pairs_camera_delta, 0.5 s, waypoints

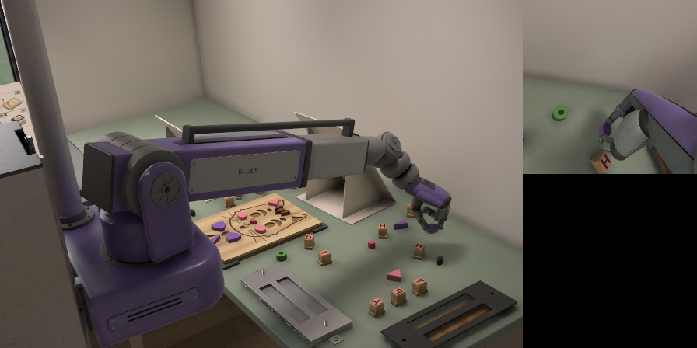R 406 120 1598, 10 90 42, 97 0 -23, 2, tips 15 31 122, 16 64 122, 7 32 72, -8 28 65, -17 31 57. Base. Camera 883, -9 -90 -42

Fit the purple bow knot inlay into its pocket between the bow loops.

position x=-138 y=-21 z=+28 rotation rx=-0.8 ry=-5.9 rz=-3.2 grip=-2 thumb thumb_x=+1 thumb_y=+13 thumb_z=-4 index index_x=+1 index_y=-11 index_z=-3 middle middle_x=+0 middle_y=+1 middle_z=-3 ring ring_x=+0 ring_y=+1 ring_z=-2 little little_x=+0 little_y=+0 little_z=+0 | base forward=+0 left=+0 turn_left=+0.0
